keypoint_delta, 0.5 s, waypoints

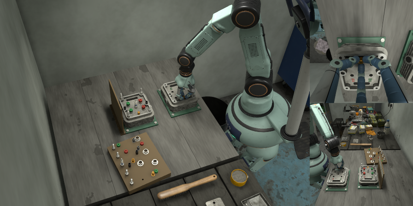R 151 1201 1187, 0 100 0, -98 0 18, 10, tips 0 -14 147, 11 6 147, -12 7 147. Base. Camera 1287, 0 73 69, 100 -1 0

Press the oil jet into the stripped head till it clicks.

R500496500504500499494500501t500499500i503502500m499501500 B500500500
